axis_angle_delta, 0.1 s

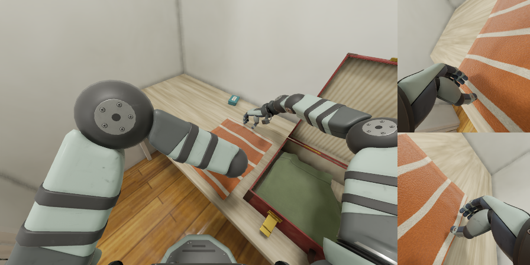R 653 -267 51, 0 2 -100, 80 60 1, 36, tips 13 15 105, 17 63 106, 3 64 105, -10 64 102. L 430 -22 51, 0 0 -100, -88 -47 -1, 35, tips 13 -16 105, 18 -63 105, 3 -63 106, -11 -64 102. Base. Head 0 46. Camera 135 -2 526, 70 0 -72, 0 -100 0

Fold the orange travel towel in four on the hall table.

right position: 0.0 -0.2 -1.6; rotation: 0.09 0.99 0.06 0.5; thumb: 0.0 0.0 0.0; index: 0.0 0.0 0.0; middle: 0.0 0.0 0.0; ring: 0.0 -0.1 0.0
left position: -0.6 -0.1 -1.6; rotation: 0.06 -0.40 0.92 1.1; gripper: 3.5; thumb: 0.0 0.0 0.0; index: 0.0 0.0 0.0; middle: 0.0 0.0 0.0; ring: 0.0 0.0 0.0
base: 0.0 0.0 0.0
